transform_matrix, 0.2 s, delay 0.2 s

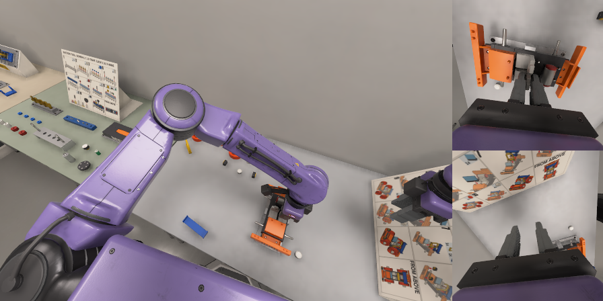R 410 -371 1062, 0 0 -100, -96 29 0, 34. L 362 -108 941, 0 0 -100, 99 -12 0, 15. Base. Camera 122 22 1522, 59 19 -79, 30 -95 0
right matrix: -0.293 -0.956 0.001 0.410 -0.956 0.293 -0.003 -0.371 0.003 -0.002 -1.000 1.062; gripper: 0.034
left matrix: 0.118 0.993 -0.001 0.362 0.993 -0.118 0.004 -0.108 0.003 -0.002 -1.000 0.941; gripper: 0.015
base: 0.000 0.000 0.000

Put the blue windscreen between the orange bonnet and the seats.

right matrix: -0.293 -0.956 0.001 0.410 -0.956 0.293 -0.003 -0.372 0.003 -0.002 -1.000 1.062
left matrix: 0.187 0.982 0.005 0.375 0.982 -0.187 0.016 -0.101 0.016 0.002 -1.000 0.979
